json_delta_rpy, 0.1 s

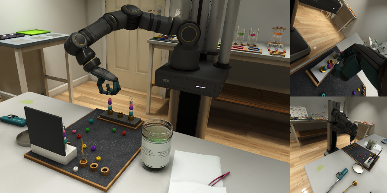R 443 -164 849, -1 5 -100, -22 97 5, 3, tips 14 27 90, 15 48 92, 5 37 57. Base. Camera 1124 282 1201, -84 -37 -40, -42 90 4

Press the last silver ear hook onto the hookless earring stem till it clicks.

{"arm": {"position": {"x": -0.4, "y": 0.0, "z": -1.9}, "grip": 0.00}}
